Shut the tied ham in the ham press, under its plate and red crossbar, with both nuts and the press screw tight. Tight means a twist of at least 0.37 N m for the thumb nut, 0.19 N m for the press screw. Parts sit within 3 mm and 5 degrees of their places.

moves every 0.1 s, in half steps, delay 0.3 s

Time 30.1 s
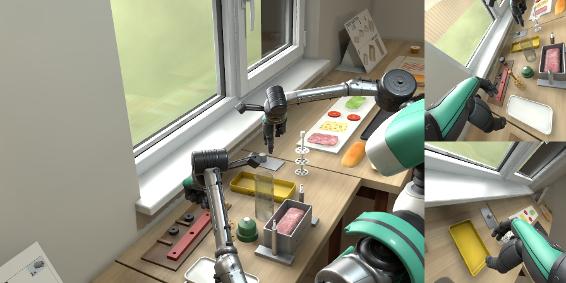C527 R538672588501600499499501600044t515518624i524576625m506576625r490540566l479539559e624622561 L491661484500600500526500404055t515488624i524418626m507419625r490460566l479461559e512655390

R502532608502466503500
R500538606502466503500
R500542606502466503500
R500552599501468502500
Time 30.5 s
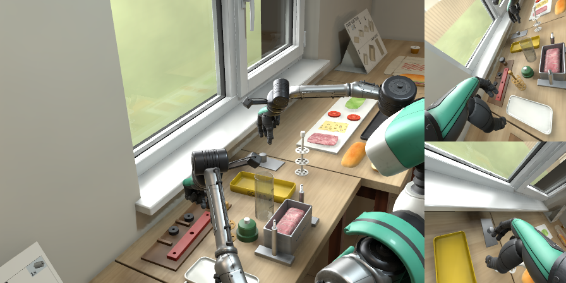C527 R538676611501600499474502597044t515518624i524576625m506576625r490540566l479539559e628630567 L491661484500600500526500404055t515488624i524418626m507419625r490460566l479461559e513655390

R500560589501472502500
R499566563501480502500
R498566538501488502500
R497554517
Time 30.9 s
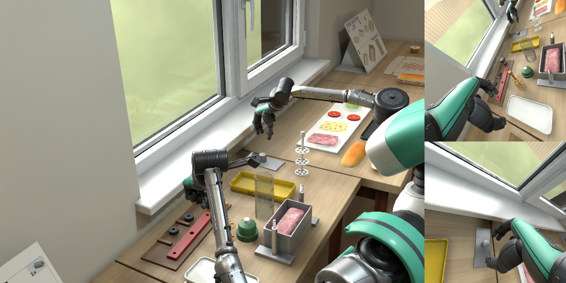C527 R538683630501600499454501589044t515518624i524576625m506576625r490540566l479539559e624641570 L491661484500600500526500404055t515488624i524418626m507419625r490460566l479461559e512655390

R499538506
R500518500501500502500
hold
hold
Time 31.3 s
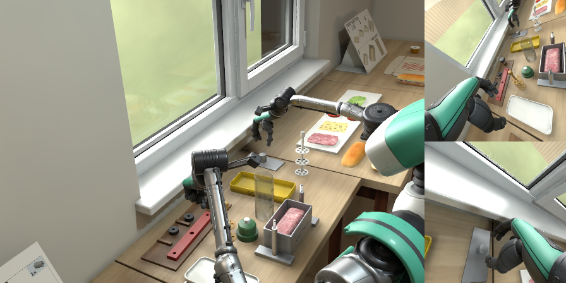C527 R538697641501600499443501582044t515518624i524576625m506576625r490540566l479539559e618651569 L491661484500600500526500404055t515488624i524418626m507419625r490460566l479461559e512655390

hold
R500500500
hold
hold
hold
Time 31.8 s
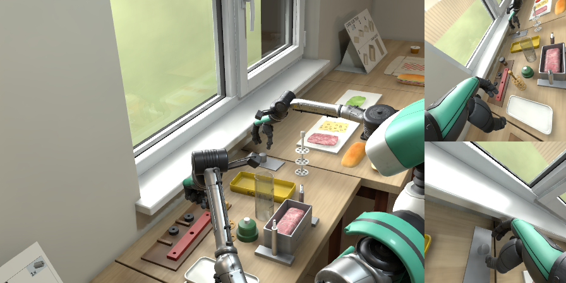C527 R538700642501600500443501582044t515518624i524576625m506576625r490540566l479539559e619652570 L491661484500600500526500404055t515488624i524418626m507419625r490460566l479461559e512655390

R501518492
R503538483500498500500
R503550480
R503546483500498500500
R502538489
R502530496
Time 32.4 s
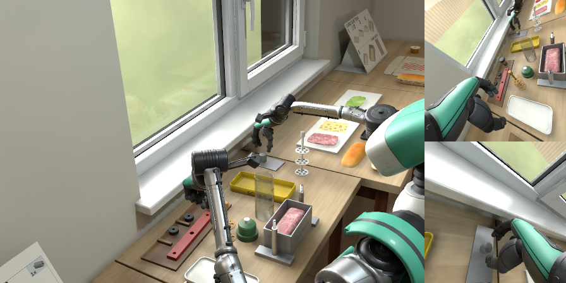C527 R538703640501600500443500582044t515518624i524576625m506576625r490540566l479539559e621652571 L491661484500600500526500404055t515488624i524418626m507419625r490460566l479461559e512655390

hold
R500512500
R500498500
hold
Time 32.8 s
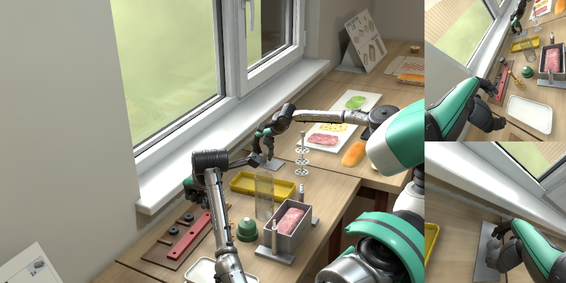C527 R538711638501600501442500582045t515518624i524576625m506578625r490540566l479539559e624654572 L491661484500600500526500404055t515488624i524418626m507419625r490460566l479461559e512655390

hold
hold
R497496510
R497494517
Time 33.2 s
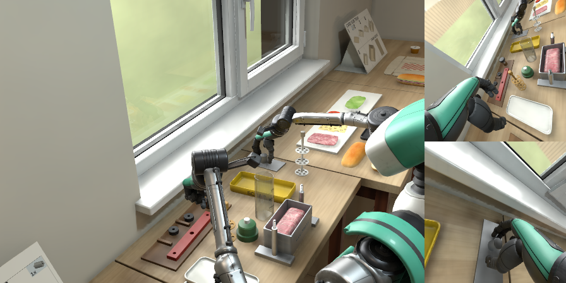C527 R538712638501600500442500582044t515518624i524576625m506577625r490540566l479539559e624655572 L491661484500600500526500404055t515488624i524418626m507419625r490460566l479461559e512655390

hold
R501498504
R501498502
hold
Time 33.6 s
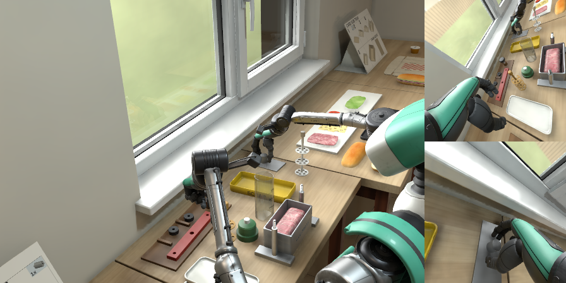C527 R538712639501600500442501582044t515518624i524576625m506577625r490540566l479539559e622656571 L491661484500600500526500404055t515488624i524418626m507419625r490460566l479461559e512655390

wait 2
Rt500506500i500495500m500494500
Rt500511500i500490500m500489500
Rt500512500i500489500m500488500
Rt500510500i500489500m500488499
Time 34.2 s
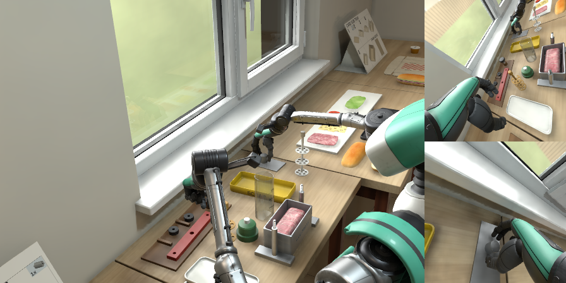C527 R538712640501600500442501582044t515518624i524576625m506577625r490540566l479539559e621656571 L491661484500600500526500404055t515488624i524418626m507419625r490460566l479461559e512655390

Rt500508500i500491500m500498499
Rt501505498i499499499m500496498r500500499l500500499
Rt502515495i499497498m500492496r500500497l500500498
R500496500t502517494i498496497m500490496l501500497
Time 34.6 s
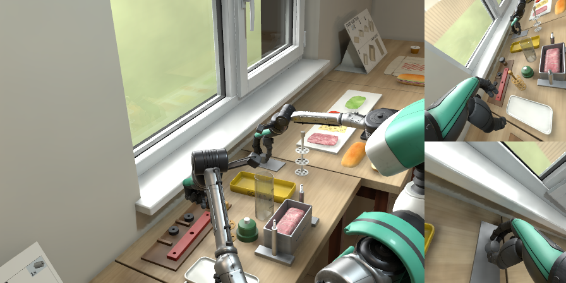C527 R538712640501600500442500582023t515528624i524565625m506566626r490540566l479539559e621656571 L491661484500600500526500404055t515488624i524418626m507419625r490460566l479461559e512655390

R500472497t502518494i499492498m500488496r500500497
R500444493500502500500r500500497l501501497
R501416477500510500500t501520494i499490498m499487496r500500497
R503404456500516500500t501522492i498490497m499486494r500500497l500500498
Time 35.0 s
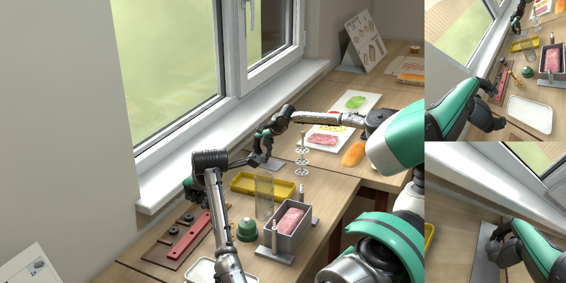C527 R538712640501600500442501582021t515529624i524564625m506566625r490540563l479539558e621656571 L491661484500600500526500404055t515488624i524418626m507419625r490460566l479461559e512655390

R505404435500524500500t502525490i498489496m499485493r500500497l500500498
R504414420500530500500l500500498
R504426410499534498500m500485494r500501498l500501498e517434485
R504432403499536498500t501525491e506434478
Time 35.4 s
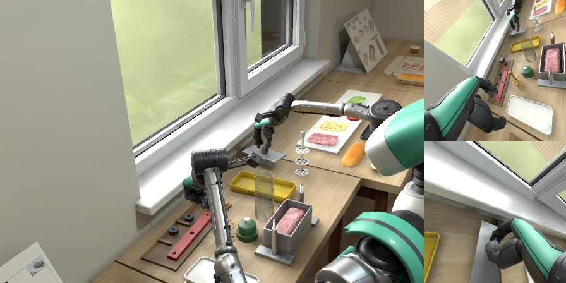C527 R538697636501600500447500585020t516530624i524563625m505565626r491540560l479540555e625647572 L491661484500600500526500404055t515488624i524418626m507419625r490460566l479461559e512655390

R505440398499538498500
R505450395499540498500r499501499l500501499
R504452393499542498500
R506458389498542497500
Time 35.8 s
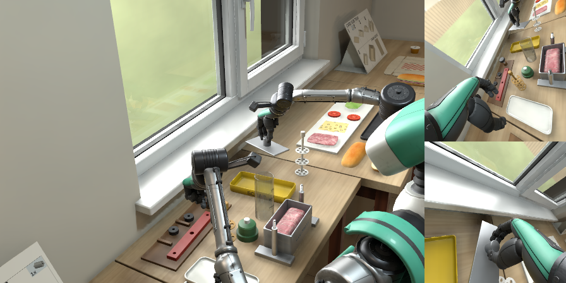C527 R539682619500600500468500595019t516530623i523563625m505565626r491541558l479540552e630634569 L491661484500600500526500404055t515488624i524418626m507419625r490460566l479461559e513654389

R505462388498542497500r500501499l500501499
R504466386499544498500
R504474386499544498500
R505480385499544498500
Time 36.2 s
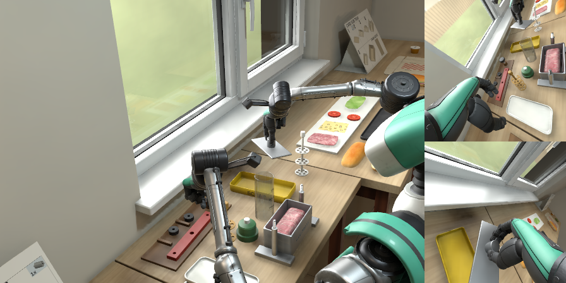C527 R541672597500600500496500600019t515530624i523563625m505565626r490541557l478541551e628624564 L491661484500600500526500404055t515488624i524418626m507419625r490460566l479461559e512655390

R507484384499544498500
R506488382499544498500e456474446
R504498383499546498500e455474439
R504506383499546498500e456478436
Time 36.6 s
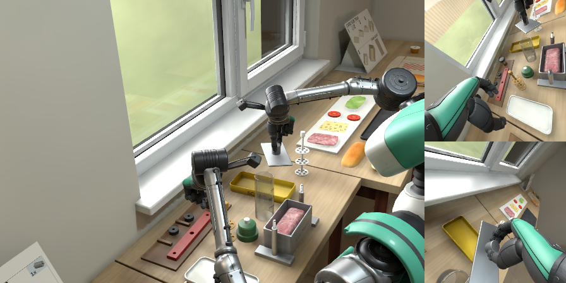C527 R542667574500600500527500596019t515530624i523563625m505565626r490542556l478542551e621619556 L491661484500600500526500404055t515488624i524418626m507419625r490460566l479461559e512655390

R505520385498544497500e455496449
R506534392498542497500e455514466
R504558410497534500500e457534489
R502578432497526500500e460550507
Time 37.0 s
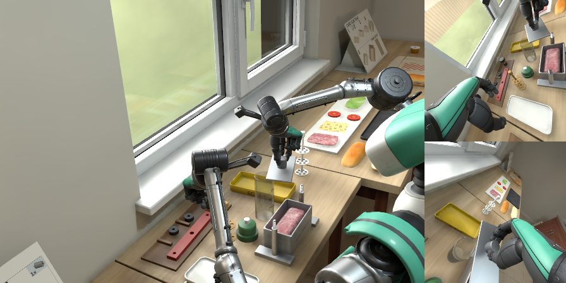C527 R543667550499600501555500583019t515530624i523563625m505565626r490542556l478542551e613614545 L491661484500600500526500404055t515488624i524418626m507419625r490460566l479461559e512655390

R503582460497516500500e469558522
R503574483t500525491m500484493r500501500e477560529
R502556496e486548525
R502536499e489534515
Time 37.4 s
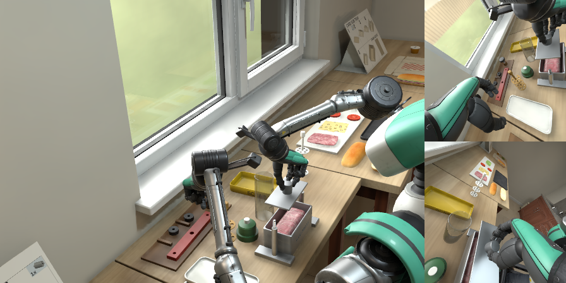C527 R544678532500600500574500567019t515530624i523563625m505565626r490542556l478542551e604620541 L491661484500600500526500404055t515488624i524418626m507419625r490460566l479461559e512655390

R502516499
hold
hold
R500498500
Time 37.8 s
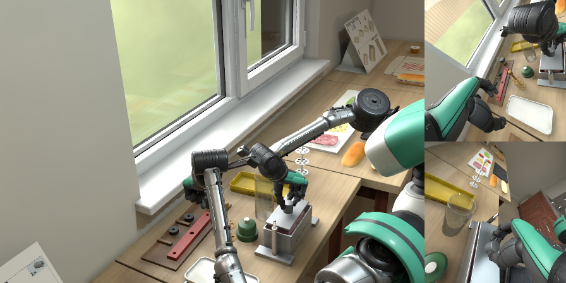C527 R545690530500600499576500565019t514530624i523563624m505565626r490543556l478542551e601629546 L491661484500600500526500404055t515488624i524418626m507419625r490460566l479461559e512655390

hold
hold
hold
R502498499500502500500
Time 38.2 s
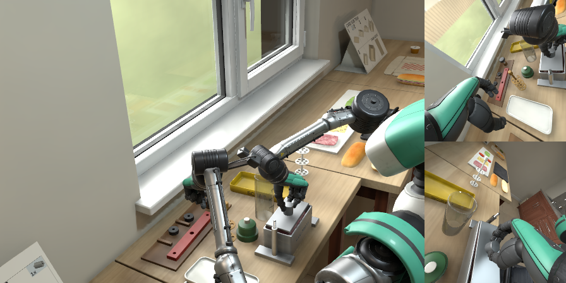C527 R545691530500600499576501565019t514530624i523563624m505565626r490543556l478542551e601630546 L491661484500600500526500404055t515488624i524418626m507419625r490460566l479461559e512655390

R505500496500504500500
R505504496
R503508498500502500500
R500508500
R500508500e495512504
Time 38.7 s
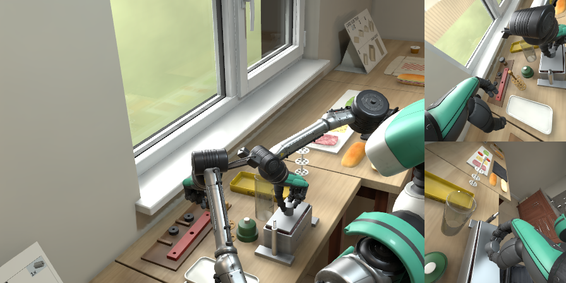C527 R545691529500600499577501564019t514530624i523563624m505565626r490543556l478542551e601630546 L491661484500600500526500404055t515488624i524418626m507419625r490460566l479461559e512655390

R500508500e498514507
R502510499
R502510499
R502510499
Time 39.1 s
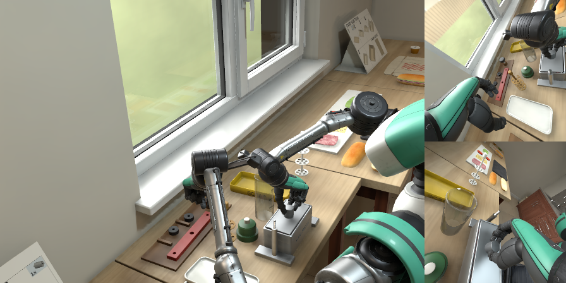C527 R545694529500600499577501564019t514530624i523563624m505565626r490543556l478542551e600632547 L491661484500600500526500404055t515488624i524418626m507419625r490460566l479461559e512655390

R500506500
Re498510504
R500502500
hold
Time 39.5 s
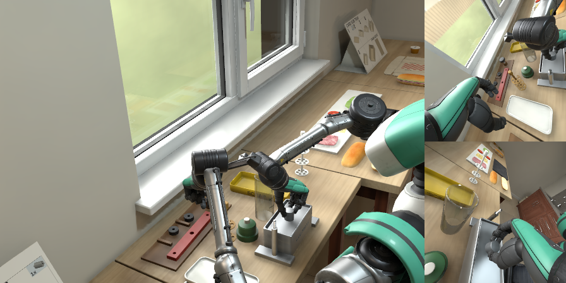C527 R545696529500600499577501564019t514530624i523563624m505565625r490543556l478542551e600633547 L491661484500600500526500404055t515488624i524418626m507419625r490460566l479461559e512655390

R500498500
Rt503525491i499491498
hold
L500500500
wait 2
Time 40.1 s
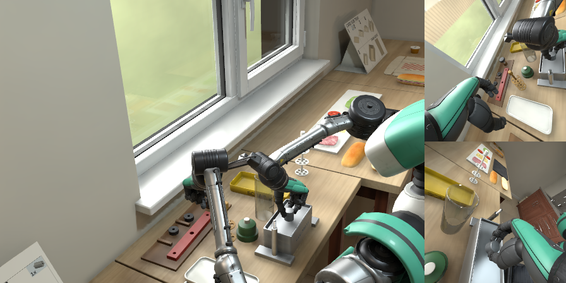C527 R545696529500600499577501564019t514530624i524562625m505565625r490543556l478542551e600635548 L491661484500600500526500404055t515488624i524418626m507419625r490460566l479461559e512655390

Rt501518494i499494498m500489495 L490496520500488500500t500497500i500503500m500503501
R500496500500498500500t500505499i500498500m500497499 L479496542500476500500t500495500i500505500m500504501
R502468503t500499500i500501500m500501500e507470490 L468518568500462500500m500505500
R507438507500496500500t500499500i500501500m500501500e520442483 L458544582500454500500t500495500i500505500m500505500
R522422521500484500500t500498500i500502500m500502500e544416485 L457562588501450502500t500499500i500502500m500502500
R540428535500470500500t500496500i500505500m500504500r500499502l500499501e567408493 L458566585501450502500t501492499i500505499m500504499r500500499l500500499
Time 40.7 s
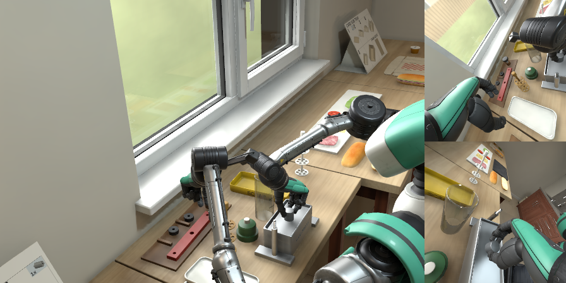C527 R545696529500600499577500564020t514529624i524562625m505565626r490543556l478542551e600634548 L489661488500600500534500406050t515486624i524421626m507421626r490460566l479461559e510654393

R551442547498464501500t500491500i500511500m501509500l500498504e582414500 L460574584500452503500t500499500i500502500m500501500r500500501l500500501
R554452550498462501500t501491500i499511500m501509499r500498506l501497504e585436512 L460576584500454503500t500493499i500505499m500505499r500500499l500500499
R554458550500462500500r500499504l501498505 L462582580501456502500t500502500i500499500m500499500r500500501l500500501
R552462548502462499500 L463584571501460502500m500499500
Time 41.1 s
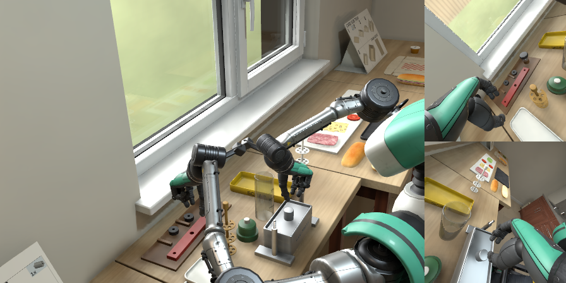C527 R549682533500600500569500572025t514527624i524565625m505568626r490543556l478542551e608619545 L480672504501600500563499422041t515482624i524425626m507425625r490460566l479461559e504654407

R552466548502462499500r500500502 L471582556501468502500
R552468548500462500500r500500502l500500502 L479574540501476502500
R554470547500462500500 L490558520501486502500
R554472547500460500500r500500502l500500502e596508529 L497542507
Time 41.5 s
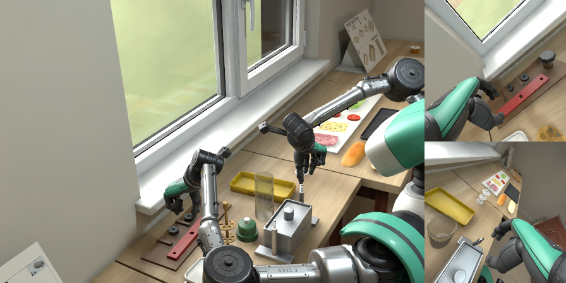C527 R560673544500600499547501588043t515518624i524576625m506577625r490541561l479539556e626610551 L471688520501600499583499445037t515479624i524427625m507427625r490460566l478461559e501656423

R554474547500460500500r500500502e597520531 L500522500
R552474548500462500500e595534532
R552478548500462500500r500500502e594540528 Le500494497
R552478548500462500500r500499501
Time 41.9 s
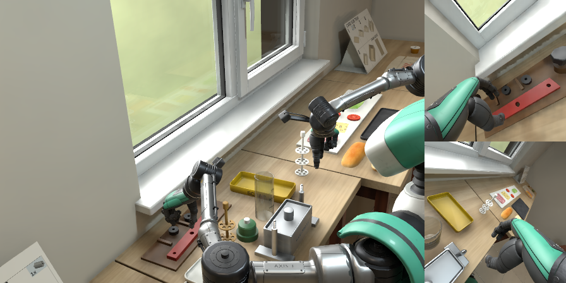C527 R571667554500600499521501598044t515518624i523576625m506577625r490541564l478539558e645610558 L468701526501600500589499455039t515481624i524426625m507426625r490460566l478461560e500660430

R552478548500462500500l500500501
R552480548500462500500
R552482548501460502500e581576513
R552484548503460500500
